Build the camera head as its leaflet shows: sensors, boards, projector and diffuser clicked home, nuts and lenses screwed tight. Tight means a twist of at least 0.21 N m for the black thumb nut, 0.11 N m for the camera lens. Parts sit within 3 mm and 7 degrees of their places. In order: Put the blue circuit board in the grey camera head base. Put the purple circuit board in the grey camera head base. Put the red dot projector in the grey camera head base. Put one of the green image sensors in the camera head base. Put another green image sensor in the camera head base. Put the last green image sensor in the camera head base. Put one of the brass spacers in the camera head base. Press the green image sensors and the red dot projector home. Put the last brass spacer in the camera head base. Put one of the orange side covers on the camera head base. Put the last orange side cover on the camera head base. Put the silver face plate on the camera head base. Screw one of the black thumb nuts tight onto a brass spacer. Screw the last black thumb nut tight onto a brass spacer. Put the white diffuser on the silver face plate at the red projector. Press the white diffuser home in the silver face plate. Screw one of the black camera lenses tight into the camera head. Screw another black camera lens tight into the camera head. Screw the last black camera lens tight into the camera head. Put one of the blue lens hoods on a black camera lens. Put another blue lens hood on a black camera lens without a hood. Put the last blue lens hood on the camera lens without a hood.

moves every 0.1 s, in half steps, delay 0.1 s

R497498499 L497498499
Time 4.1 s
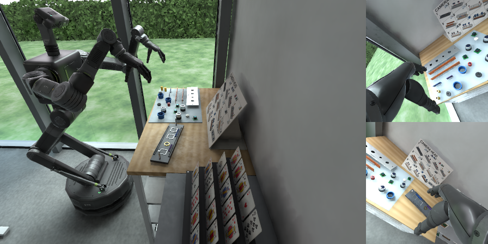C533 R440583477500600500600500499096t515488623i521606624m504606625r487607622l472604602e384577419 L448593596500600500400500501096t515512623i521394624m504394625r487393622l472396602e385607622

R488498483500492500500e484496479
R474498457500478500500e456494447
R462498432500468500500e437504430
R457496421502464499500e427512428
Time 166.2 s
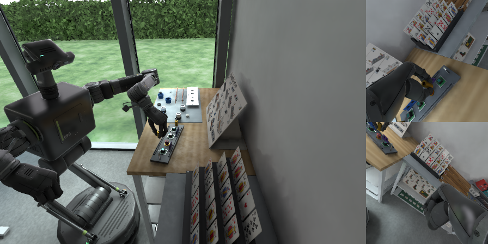C533 R398620338500600500600500499000t521544580i517548625m506543574r490540566l478539559e309602305 L466636425502600500415502553008t515466624i524444625m506442626r490457556l478458551e452596515

L503514424497506499500
L501514458
hold
hold
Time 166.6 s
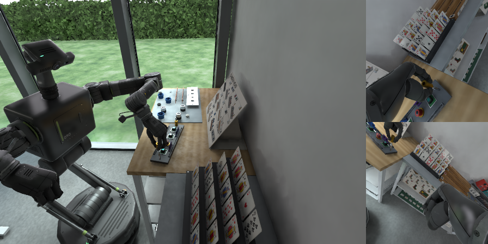C533 R398620338500600501600500499000t521544580i517548625m506543574r490540566l478539559e309602305 L466638412502600500417502556008t515466624i524444625m506442626r490457556l478458551e455597505

hold
hold
hold
hold
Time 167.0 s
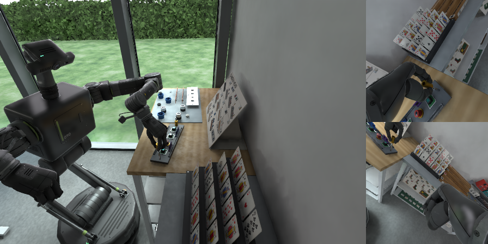C533 R398620338500600501600500499000t521544580i517548625m506543574r490540566l478539559e309602305 L466638412502600500417502556008t515466624i524444625m506442626r490457556l478458551e455597505

L498498505t501481493m499512493
L496498506
hold
hold
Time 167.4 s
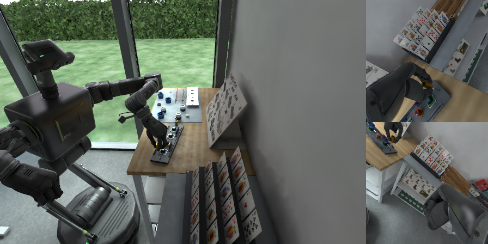C533 R398620338500600501600500499000t521544580i517548625m506543574r490540566l478539559e309602305 L466638412502600499417502556008t515466624i524444625m506442625r490457556l478458551e455597506

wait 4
L499500503499500498500
L499504503
L499508503499500498500
L499508503
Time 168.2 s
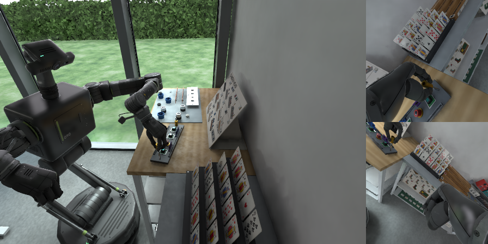C533 R398620338500600501600500499000t521544580i517548625m506543574r490540566l478539559e309602305 L466639412503600499417503556008t515466624i524444625m506442625r490457556l478458551e455598506

L499506503
L499506503
L499506503
L499506503
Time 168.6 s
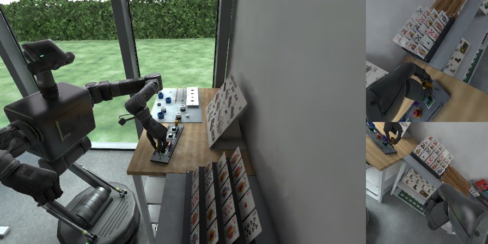C533 R398620338500600501600500499000t521544580i517548625m506543574r490540566l478539559e309602305 L466641412504600499417503556008t515466624i524444625m506442625r490457556l478458551e455599506

L499504503
hold
hold
hold
L499516503
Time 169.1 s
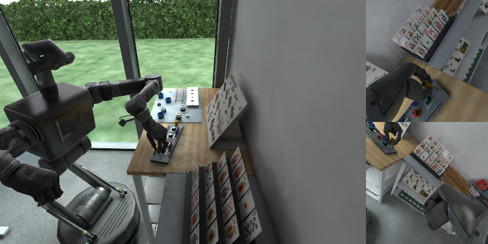C533 R398620338500600501600500499000t521544580i517548625m506543574r490540566l478539559e309602305 L466642412504600499417503556008t515466624i524444625m506442625r490457556l478458551e455599506

L499538503
L499550503
L497552503e500522500
L499536503
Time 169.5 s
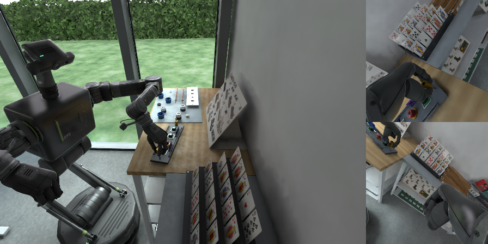C533 R398620338500600501600500499000t521544580i517548625m506543574r490540566l478539559e309602305 L466649412503600499417503556008t515466624i524445625m506442625r490457556l478458551e455604506

L499522503
L499510503
hold
hold
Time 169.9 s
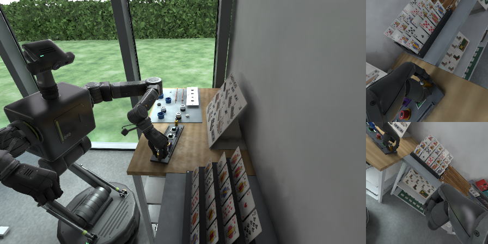C533 R398620338500600501600500499000t521544580i517548625m506543574r490540566l478539559e309602305 L466654412504600499417503556008t515466624i524445625m506442625r490457556l478458551e455605506

Lt501480493m500511495
hold
Lt500490497i499504498m500506498
Lt501500500i500500501m499500500
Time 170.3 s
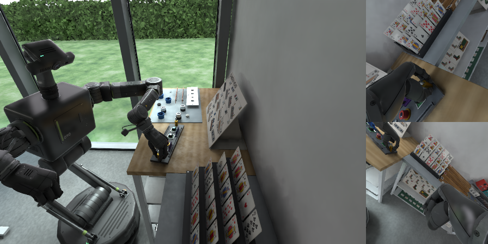C533 R398620338500600501600500499000t521544580i517548625m506543574r490540566l478539559e309602305 L466654412504600499417503556008t514467624i524445625m506442625r490457556l478458551e455605506

Lt500501500i500499500m499499500
Lt500501500i500499500
Lt500501499i500498499m500498499
Lt500502500i500497500m500497500
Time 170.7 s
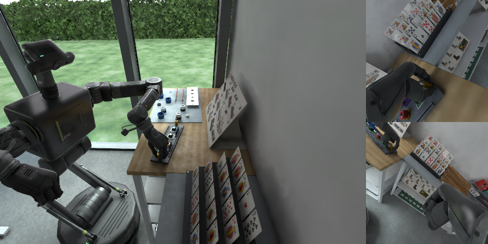C533 R398620338500600501600500499000t521544580i517548625m506543574r490540566l478539559e309602305 L466654412504600499417503556012t514469624i524443625m505440625r490457556l478458551e455605506

Lt500508500i500488500m501491500r500501502l500502503
Lt501506500i500490500m501493500r500502506l500501503
Lt501503500r500500505l500501503
Lr500501503l501502504
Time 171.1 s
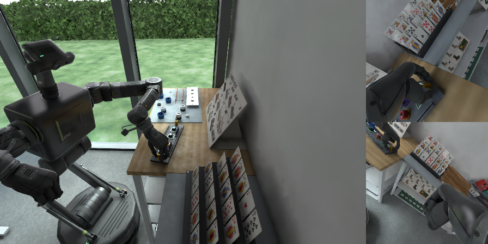C533 R398620338500600501600500499000t521544580i517548625m506543574r490540566l478539559e309602305 L466654412504600499417503556028t515475624i524432625m506432625r490459560l478459553e455605506

Lr500500502
Lr500500502l501501503
L499484503r500500502
L499460503r500500502l500500502
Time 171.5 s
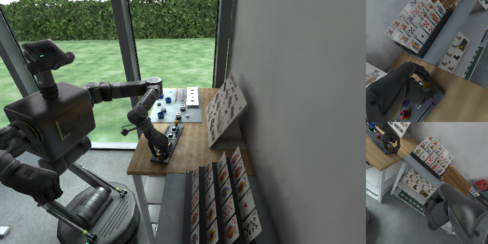C533 R398620338500600501600500499000t521544580i517548625m506543574r490540566l478539559e309602305 L466654412503600499417503556028t515475624i524432625m506432625r490459563l479461557e455605506

L499440503r500500502
L498432505l500500502
L500436520r500501501
L507444545500496500500e487468543
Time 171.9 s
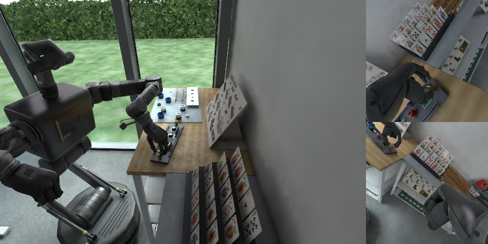C533 R398620338500600501600500499000t521544580i517548625m506543574r490540566l478539559e309602305 L466643413504600499417504556028t515475624i524432625m506432625r490459565l478461559e454599507

L512458574498494501500
L514474597497492499500
L516488612499490498500
L517494615500490500500
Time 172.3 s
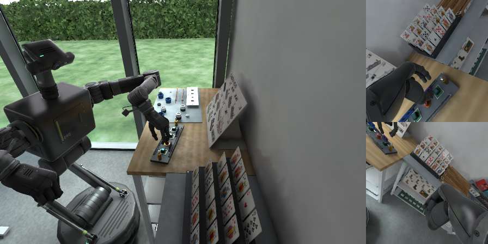C533 R398620338500600501600500499000t521544580i517548625m506543574r490540566l478539559e309602305 L469636428504600498415505552028t515475624i524432625m506432625r490460566l478461560e448597524

L517494615500490500500
L517494615500490500500e429506596
L517492615500490500500e422502590
L517492615500490500500
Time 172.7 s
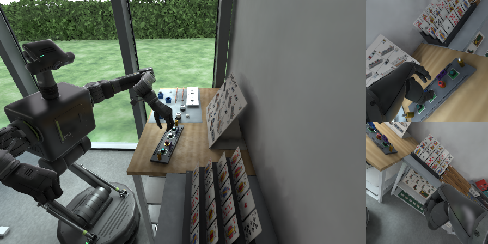C533 R398620338500600501600500499000t521544580i517548625m506543574r490540566l478539559e309602305 L473635451505600498411505546028t515475624i524432625m506432625r490460566l478461560e434599543

L517492615500490500500
L517494615502488499500
L517494615500488500500
L517496615500490500500
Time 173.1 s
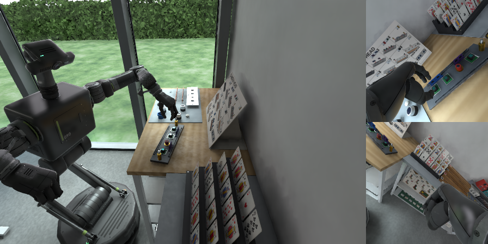C533 R397620338500600500600500499000t521544580i517548625m506543574r490540566l478539559e309602305 L476633474505600498408506539028t515475624i524432625m506432625r490460566l478461560e418601557

L517498615499490498500
L518500613499490498500
L518504613500490500500
L518508613500490500500
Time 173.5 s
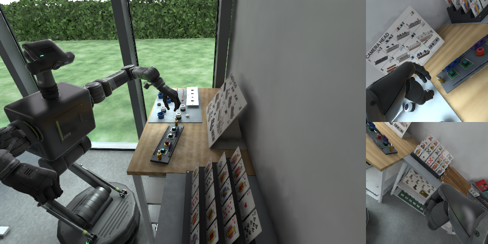C533 R397620338500600500600500499000t521544580i517548625m506543574r490540566l478539559e309602305 L480633497506600498406506533028t515475624i524432625m506432625r490460566l478461560e401602565

L517510611502490499500e444508517
L518510613502488499500e451514513
L518510613499488498500
L518510613499490498500
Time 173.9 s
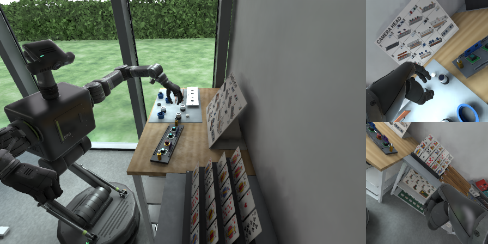C533 R397620338500600500600500499000t521544580i517548625m506543574r490540566l478539559e309602305 L484635520506600499404507526028t515475624i524432625m506432625r490460566l478461560e391604567

L518510613500490500500
L518508613502490499500
L518510613502488499500
L518510613501488497500
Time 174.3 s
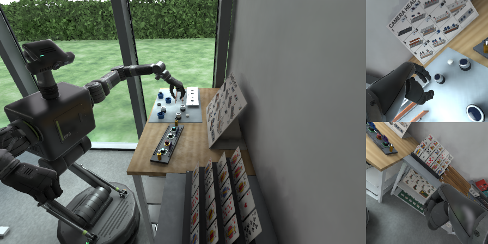C533 R397620338500600500600500499000t521544580i517548625m506543574r490540566l478539559e309602305 L488638542507600499402507519028t515475624i524432625m506432625r490460566l478461560e387604568

L517510611499490498500
L518510613499490498500e511506499
L519510610502490499500e521510497
L519508610502490499500e529506496
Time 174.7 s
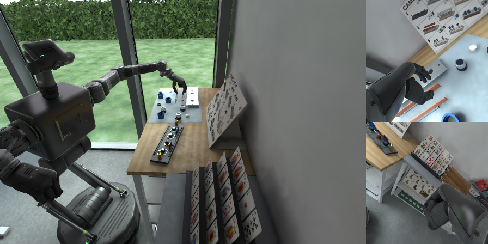C533 R397620338500600500600500499000t521544580i517548625m506543574r490540566l478539559e309602305 L492640565508600498401508512028t515475624i524432625m506432625r490460566l478461560e388605568

L517512600502490499500e531500495
L515516586501492497500e526498495
L509516559502494499500e522494495
L504508527e510498498
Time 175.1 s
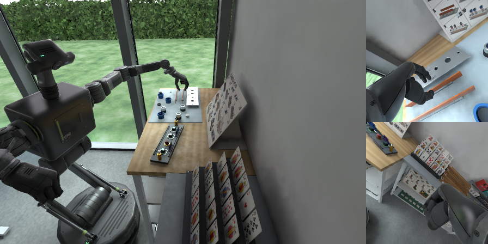C533 R397620338500600500600500499000t521544580i517548625m506543574r490540566l478539559e309602305 L495643585509600499401509506028t515475624i524432625m506432625r490460566l478461560e394604567

hold
hold
hold
hold
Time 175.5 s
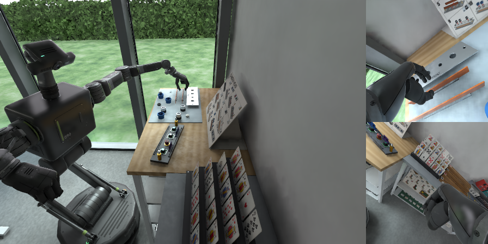C533 R397620338500600500600500499000t521544580i517548625m506543574r490540566l478539559e309602305 L495644587509600500401509505028t515475624i524432625m506432625r490460566l478461560e394604567

hold
L501498497
L502498495
hold
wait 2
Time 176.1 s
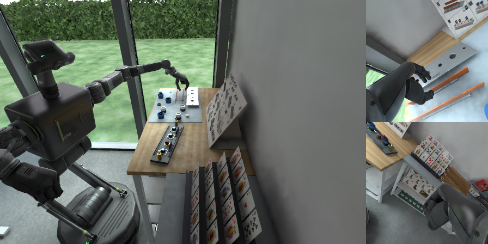C533 R397620338500600500600500499000t521544580i517548625m506543574r490540566l478539559e309602305 L496644586509600500400509505028t515475624i524432625m506432625r490460566l478461560e394604567

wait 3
L499522498t500497500i499504500m500504500
L497542499
L497546499t500497500i500504500m500504500
L499532498t500501500i500499500m500499500
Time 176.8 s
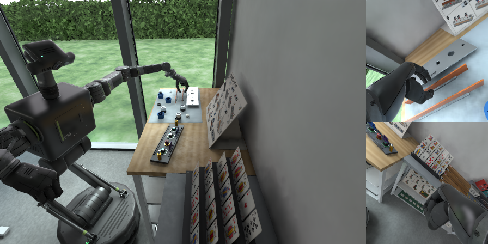C533 R397620338500600500600500499000t521544580i517548625m506543574r490540566l478539559e309602305 L495651586509600500400509505021t515472624i524435625m506436625r490460566l478461560e394605567

L499516498t500495499i500502499m500502499r500500499l501500499
Lt500500501i500501500m500501500r500500501l501500500
Lt500498500m500501500r500499500
Lt501491498i499505499m500505499r500499498l500500498
Lt500498500i499500500m500501500r500500499l500500499
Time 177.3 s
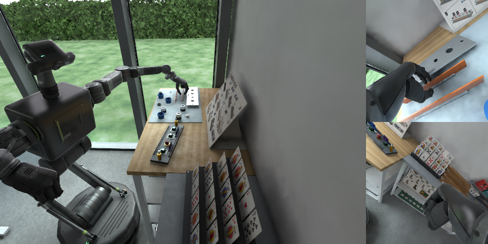C533 R397620338500600500600500499000t521544580i517548625m506543574r490540566l478539559e309602305 L495653586509600500400509505018t515470624i524437625m506437625r490459566l479461560e394605567

Li500500501m500500501r500501501l500500501
Lt499500501i501502501m500503501l500500501
Li501504500r500500501
Lt500496500i500506500m500505500
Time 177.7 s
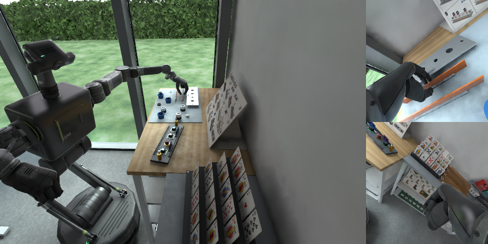C533 R397620338500600500600500499000t521544580i517548625m506543574r490540566l478539559e309602305 L495653586509600500400509505012t515467624i524439626m506440625r490460566l479461560e394605567

Lt500496500i500505500m500505500
Li500505500m500505500
Lt500497500i500506500m500505500
Lt500496500m500504500
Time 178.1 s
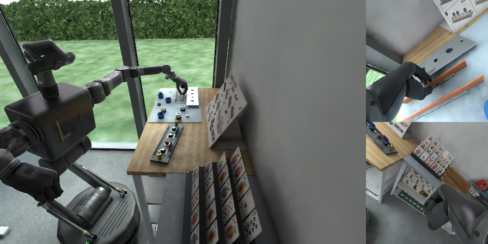C533 R397620338500600500600500499000t521544580i517548625m506543574r490540566l478539559e309602305 L495653586509600500400509505002t515463624i524445626m506446626r490460566l479461560e394605567

Lt500499500i499502499m500501499
L501496497t500495498i499503498m500503498r500500499l500500499
L501486497t501491496i499504497m499505497r500500497l501500497
L499466498t501489496i499505498
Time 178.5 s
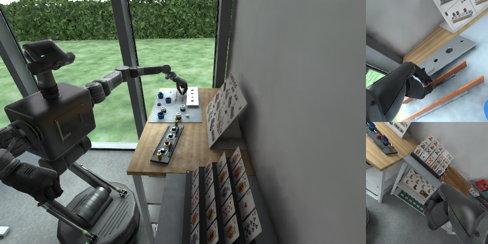C533 R397620338500600500600500499000t521544580i517548625m506543574r490540566l478539559e309602305 L495653586508600500400508505000t515462624i524447625m507447625r490460565l478461559e394605567

L499446498r500500497l501499497
L499434498m500505497r500500497
L501444497i498506498r500500497l500500498
L501468497r500500497l500500498
